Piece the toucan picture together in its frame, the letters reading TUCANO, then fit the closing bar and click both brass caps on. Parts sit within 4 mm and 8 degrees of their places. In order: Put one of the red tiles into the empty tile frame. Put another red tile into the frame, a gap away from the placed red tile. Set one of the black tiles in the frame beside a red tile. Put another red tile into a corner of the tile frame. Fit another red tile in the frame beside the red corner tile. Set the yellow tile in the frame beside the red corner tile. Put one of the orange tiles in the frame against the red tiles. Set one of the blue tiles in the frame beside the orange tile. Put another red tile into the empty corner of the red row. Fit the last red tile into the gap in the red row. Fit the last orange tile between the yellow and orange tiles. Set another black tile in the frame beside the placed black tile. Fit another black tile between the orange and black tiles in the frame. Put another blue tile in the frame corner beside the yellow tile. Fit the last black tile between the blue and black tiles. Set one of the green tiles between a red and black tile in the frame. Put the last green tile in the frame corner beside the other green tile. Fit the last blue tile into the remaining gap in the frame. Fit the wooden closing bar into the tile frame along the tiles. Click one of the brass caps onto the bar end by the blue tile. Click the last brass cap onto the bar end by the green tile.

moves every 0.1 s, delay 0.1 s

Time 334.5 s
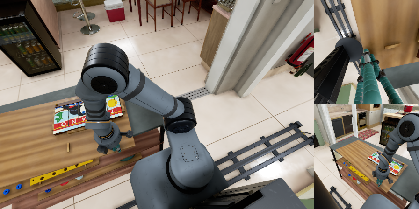C555 R448685310500600500425500567015e472556312

R498479507
R495478518
R490480529
R486486541500501499500
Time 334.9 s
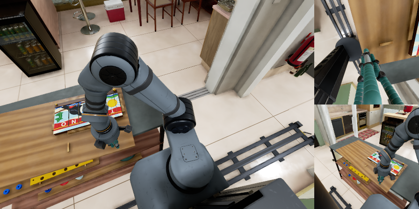C555 R446676315499600499425500566015e478551317

R484492550501501500500
R483497554
R482500556
R482501557501501500500
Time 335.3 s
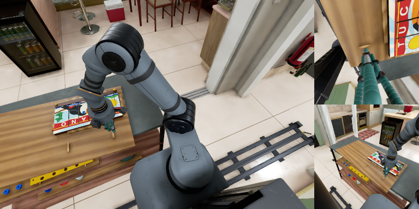C555 R439673337500600499426501567015e476555329

R481500557
R481500557
R481500557
R481500557
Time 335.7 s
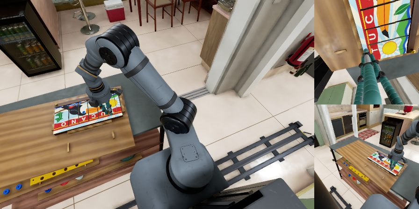C555 R431673362500600498426501568015e471563342

R481501557502501500500
R481501555
R481500554
R483500549
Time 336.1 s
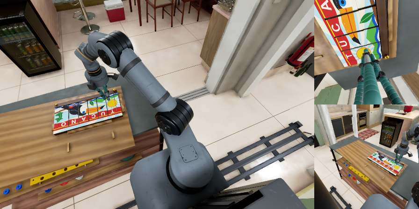C555 R423673387501600499427502568015e463577355

R486501540
R490501527
R494500515
R497499507
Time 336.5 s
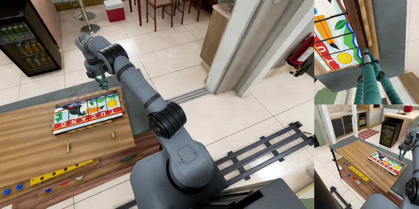C555 R418673402500600499427501568015e459590361

hold
hold
hold
B500503500
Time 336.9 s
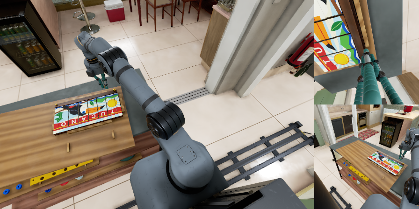C555 R418673403500600500427500568015e458591361

B500511500
B501522500
B501534500
B500545500
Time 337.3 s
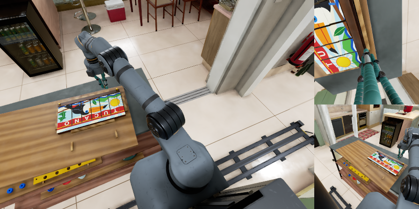C555 R417673403500600500427500568015e458591360

B500553500
B501558500
B502562500
B501564500
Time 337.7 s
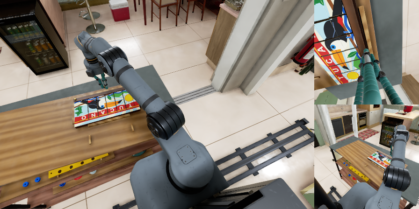C555 R417673403500600500427500568015e458591361

B500564500
B501560500
B501555500
R501501502 B500548500
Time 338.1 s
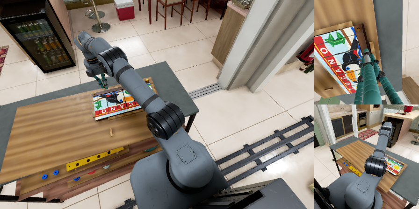C555 R418673403500600500427500568015e459591361

B501540500
B501530500
B500519500
hold
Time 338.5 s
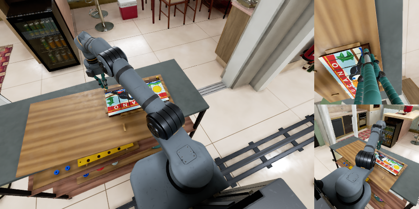C555 R418673403501600500427500568015e459591361

hold
hold
hold
R498500499500500500500
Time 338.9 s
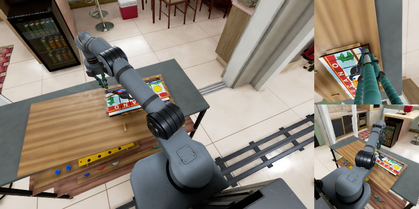C555 R417673403500600500427500568015e458591361

hold
hold
hold
R500502500
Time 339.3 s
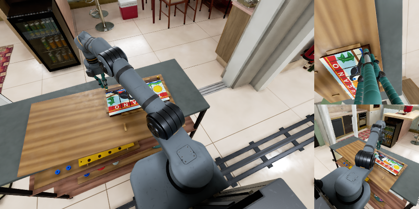C555 R417673403500600500427500568015e458591361

R501504499
R501506499
R501506500
R500506500
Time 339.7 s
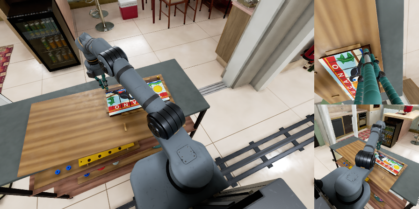C555 R418675403500600500427500568015e458591361

R500505500
R500506500
R500506500
hold
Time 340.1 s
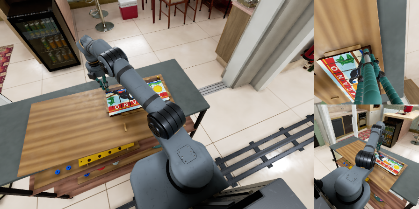C555 R418678403500600500427500568015e458592361

hold
hold
R500503500
R500506500
R500508500
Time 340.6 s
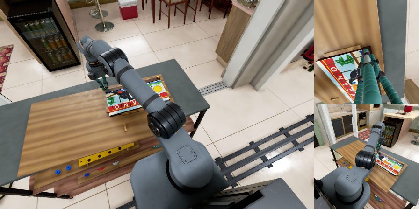C555 R418679403500600500427500568015e458593362

R500509500
R500509500
hold
hold
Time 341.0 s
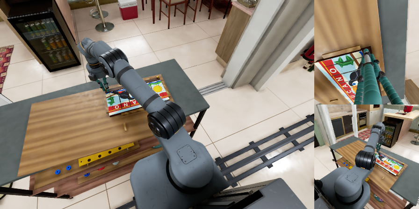C555 R417680403499600501427499568015e458593362

R500504500
R500500500500500499511
R500499500
hold
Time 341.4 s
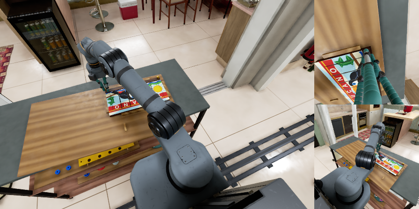C555 R418679403500600500427500568017e458592361

R501499500
R501498500
R500494500
R500489500
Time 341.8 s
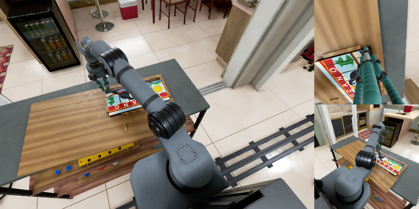C555 R418679403500600500427500568026e458592361

R500489500
R500493500
R500497500
hold
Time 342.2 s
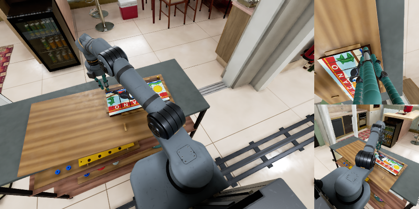C555 R418675403500600500427500568026e458590361

hold
R500500499500500500481
hold
hold
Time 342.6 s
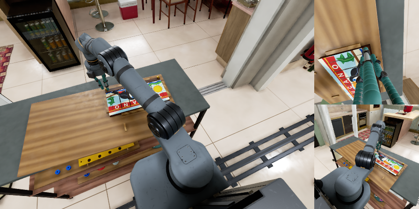C555 R418675403500600500427500568019e458590361

hold
hold
hold
R500501500
R500506500
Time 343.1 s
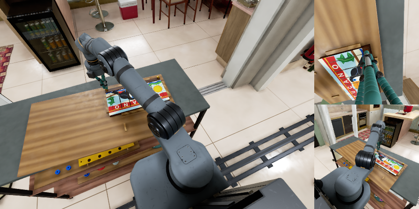C555 R418675403500600500427500568003e458590361

R499511500
R500514501
R500514501
R500517501
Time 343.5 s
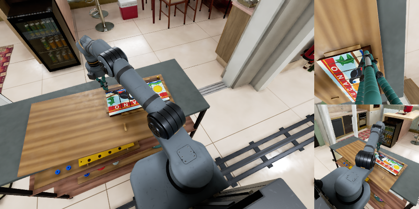C555 R417677403500600501427499568003e458592362

R500517501499500499497
hold
hold
hold
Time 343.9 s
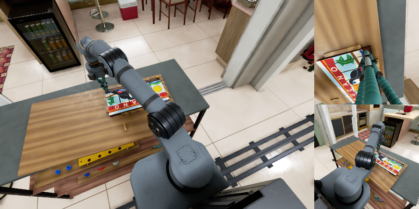C555 R417678404499600501427499568002e457592362

hold
R500509501
R500502501
R500496501
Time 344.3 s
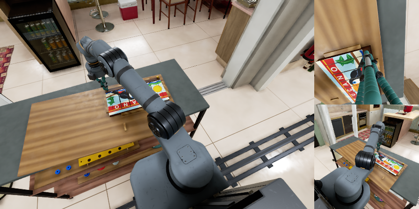C555 R417677403500600501427499568002e458591361

R500492501500500500520
R500493500
R500497500
hold
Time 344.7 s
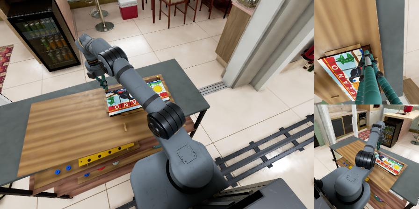C555 R418675403500600500427500568011e458590361

hold
hold
hold
R500504500
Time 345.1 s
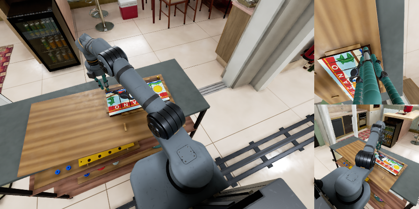C555 R418675403500600500427500568026e458591361

R500508500
R500509500
R500507500
hold
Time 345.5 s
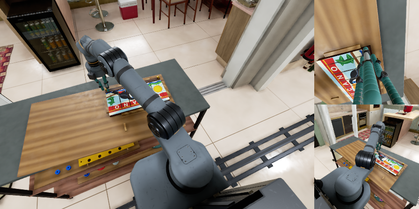C555 R418678403500600500427500569026e458592361

R500501500
hold
R500500500500500500487
hold
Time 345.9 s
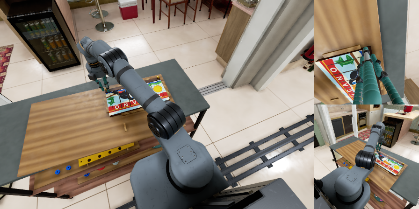C555 R418679403500600500427500569025e458592361

hold
hold
hold
hold
R500500500500500500497
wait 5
R500499500
hold
R500498500
hold
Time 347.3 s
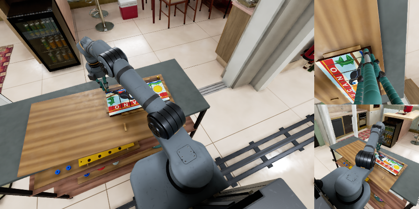C555 R418679402500600500427500568015e458592361

hold
R500500500
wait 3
R500500500500500500517
hold
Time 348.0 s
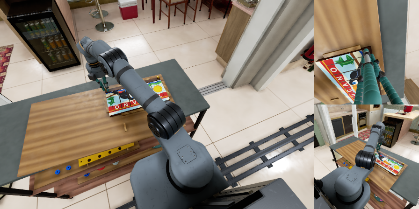C555 R418679403500600500427500568015e458592361

hold
hold
hold
hold
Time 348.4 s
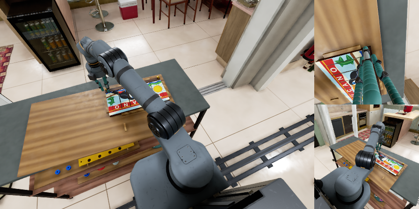C555 R418679403500600500427500568032e458592361

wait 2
R501497500
R501493500
R501489500
R502487498500499500474
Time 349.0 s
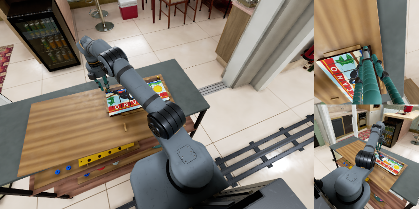C555 R418677403500600500427500568032e459590361

R506489492500497500500
R511493485500494500500
R519496475499491500500
R525498468499489500500
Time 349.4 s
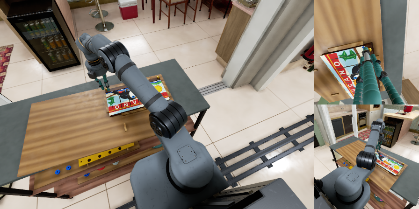C555 R422673398500600501423500563017e464579357

R528499464500488500500
R530500461499487499500
R531501460499486499500
R531502459499486499500
